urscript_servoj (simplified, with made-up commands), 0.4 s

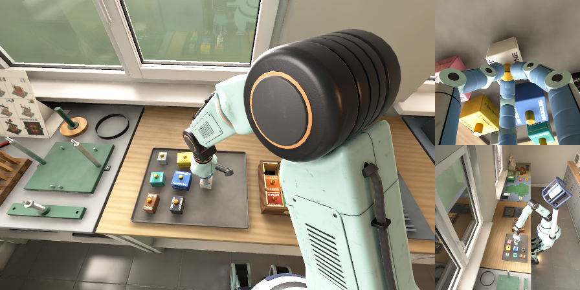R joints -36 30 111 -9 32 -84, 355 273 65, 0 0 -100, -60 80 0, 8, tips 0 -12 145, 10 6 146, -10 6 146. Torso joints 270. Base. Head 3 54. Camera 46 214 709, 58 3 -81, 5 -100 0
servoj([-0.6277, 0.5282, 1.9438, -0.1644, 0.5573, -1.4577])
rq_move(241)
set_thumb([0.000, -0.012, 0.145])
set_index([0.010, 0.006, 0.146])
set_middle([-0.010, 0.006, 0.146])
set_torso([0.270])
set_base([0.000, 0.000, 0.0000])
set_head([0.0509, 0.9480])

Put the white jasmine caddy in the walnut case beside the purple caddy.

servoj([-0.6280, 0.4772, 1.9461, -0.1527, 0.6049, -1.4714])
rq_move(216)
set_thumb([0.000, 0.011, 0.129])
set_index([-0.020, -0.012, 0.121])
set_middle([0.020, -0.012, 0.119])
